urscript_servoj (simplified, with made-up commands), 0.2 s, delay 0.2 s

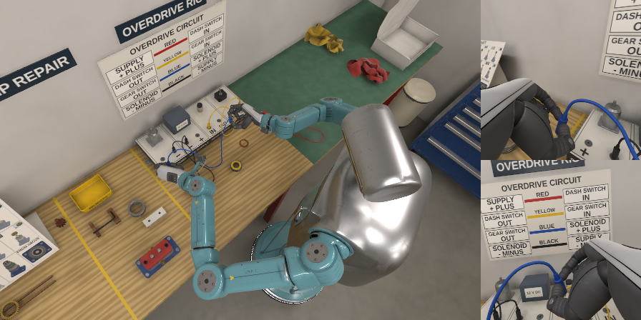R joints 46 37 -57 126 -11 -75 118, 547 -105 214, 64 52 -56, 75 -59 31, 2, tips 18 34 107, 18 58 108, 7 45 63. L joints 62 40 -66 100 11 -59 118, 644 160 165, 53 -50 -69, -78 -60 -16, 2, tips 18 -34 107, 18 -58 108, 7 -45 63. Torso joints 340. Base. Camera 217 484 1141, 19 -44 -88, -85 -52 8
right: servoj([0.8009, 0.6442, -1.0004, 2.1935, -0.1946, -1.3049, 2.0589])
right: rq_move(250)
right: set_thumb([0.018, 0.034, 0.107])
right: set_index([0.018, 0.058, 0.108])
right: set_middle([0.007, 0.045, 0.063])
left: servoj([1.0816, 0.6937, -1.1531, 1.7473, 0.1873, -1.0291, 2.0627])
left: rq_move(250)
left: set_thumb([0.018, -0.034, 0.107])
left: set_index([0.018, -0.058, 0.108])
left: set_middle([0.007, -0.045, 0.063])
set_torso([0.340])
set_base([0.000, 0.000, 0.0000])

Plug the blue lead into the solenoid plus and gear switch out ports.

right: servoj([0.7301, 0.5583, -0.9489, 2.1506, -0.2998, -1.4657, 2.2071])
right: rq_move(255)
right: set_thumb([0.018, 0.041, 0.104])
right: set_index([0.020, 0.051, 0.104])
left: servoj([0.9805, 0.4911, -1.1000, 1.5024, -0.0488, -1.0338, 2.3668])
left: rq_move(255)
left: set_thumb([0.020, -0.049, 0.099])
left: set_index([0.021, -0.045, 0.100])
left: set_middle([0.007, -0.044, 0.063])
